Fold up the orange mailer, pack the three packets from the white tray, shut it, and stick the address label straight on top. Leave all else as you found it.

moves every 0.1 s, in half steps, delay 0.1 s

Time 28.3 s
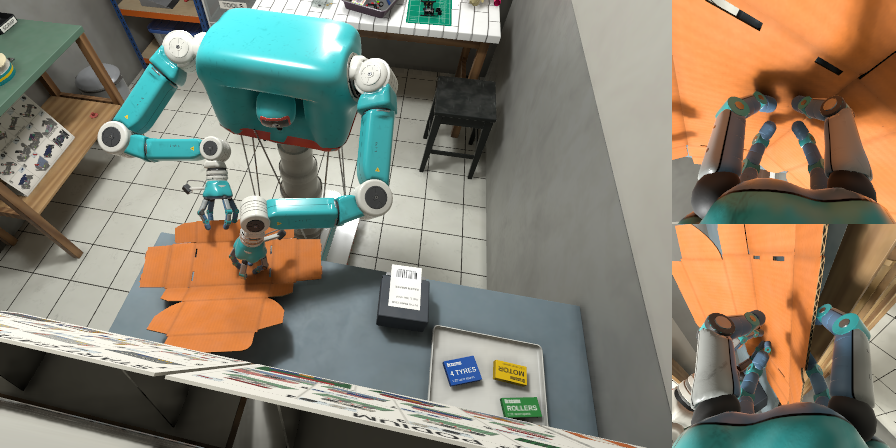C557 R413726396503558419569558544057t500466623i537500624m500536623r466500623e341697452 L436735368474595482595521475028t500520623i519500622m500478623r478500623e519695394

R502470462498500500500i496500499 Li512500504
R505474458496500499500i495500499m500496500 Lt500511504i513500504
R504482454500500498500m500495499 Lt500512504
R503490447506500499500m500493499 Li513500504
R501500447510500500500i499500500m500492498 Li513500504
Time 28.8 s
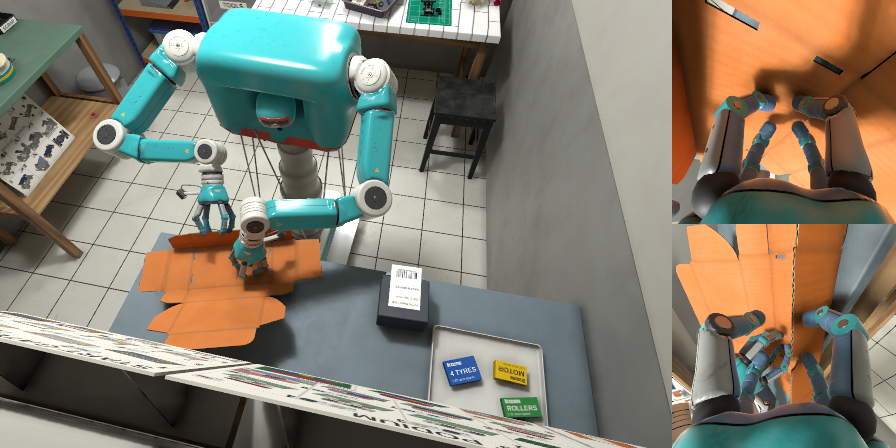C557 R414721386503560420568557546059t500466623i533500623m500539624r466500623e342692447 L435735367474595482594521475029t500521622i521500622m500478623r478500623e519695394

R501510449513502499500i501500500m500491498 Lt500512504
R501514459511502498500m500491499
R500510473506502499500i502500501m500492499 Lt500513504
R497500495504502501500m500494500 Li514500504
R497490514 Lt500512504
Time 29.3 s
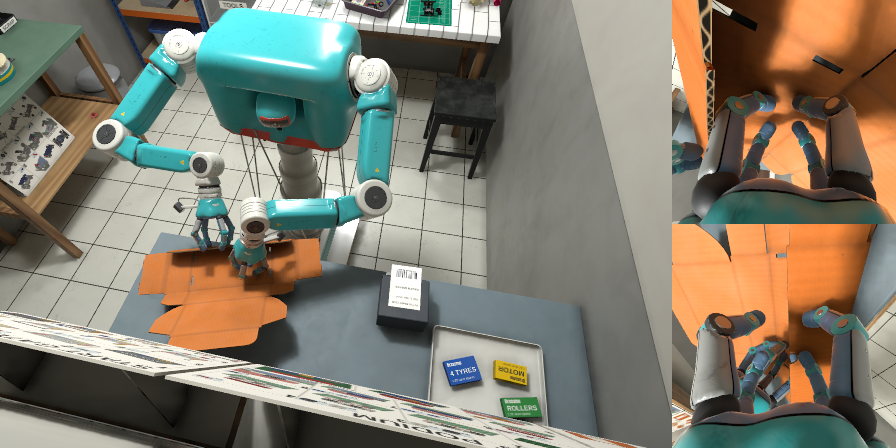C557 R415723379503567426569552550053t500466623i534500623m500532622r466500623e345689444 L435735367474595482594521475029t500521622i520500623m500478623r478500623e519695394

R497488532502502500500 Li515500504
R497490542504502501500m500498501
R497500542504500501500m500500501
R497508542504500501500m500501501 Li515500504
R499512543504502501500m500502501 Li516500504
